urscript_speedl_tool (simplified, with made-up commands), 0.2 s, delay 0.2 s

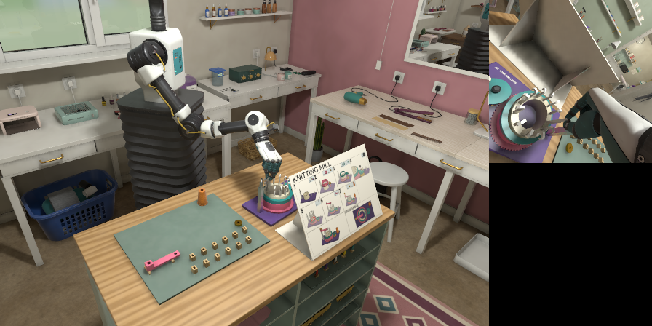R 113 711 1113, -13 97 -19, 66 -6 -75, 0, tips 15 40 125, 16 55 126, 7 45 62, -10 43 56, -22 42 51. Base. Camera 1672, 1 51 86, 100 -2 0

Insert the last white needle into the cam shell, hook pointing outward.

speedl(in_tool([0.004, 0.007, 0.022, 0.05, -0.01, -0.01]), a=5)
rq_move(255)
set_thumb([0.000, 0.000, 0.000])
set_index([0.000, 0.000, 0.000])
set_middle([0.000, 0.000, 0.000])
set_ring([0.000, 0.000, 0.000])
set_little([0.000, 0.000, 0.000])
set_base([0.000, 0.000, 0.00])
